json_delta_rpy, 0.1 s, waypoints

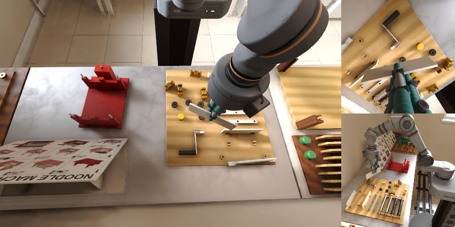R 592 63 197, 0 0 -100, 2 -100 0, 10. Base. Camera 765 -77 632, -37 3 -93, 3 100 2

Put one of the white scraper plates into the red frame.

{"arm": {"position": {"x": -11.2, "y": -24.5, "z": -1.6}, "rotation": {"roll": -0.3, "pitch": 0.2, "yaw": -4.9}, "grip": 0.05}}
